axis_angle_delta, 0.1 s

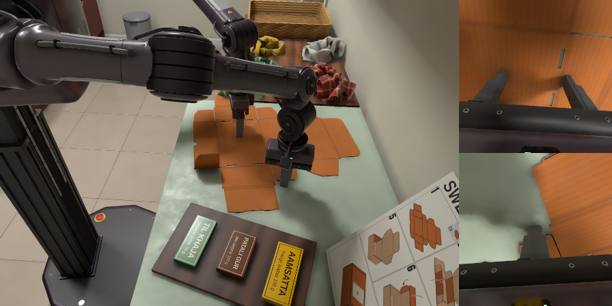R 596 -184 12, 0 -1 -100, -94 33 0, 0. L 505 67 15, 0 0 -100, 0 100 0, 85. Base. Camera 381 -738 641, 9 73 -68, 99 -11 1

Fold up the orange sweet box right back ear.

right position: 0.1 0.4 0.0; rotation: 0.91 0.07 0.40 0.6
left position: 0.0 0.0 -1.0; rotation: -0.80 0.35 -0.49 0.3
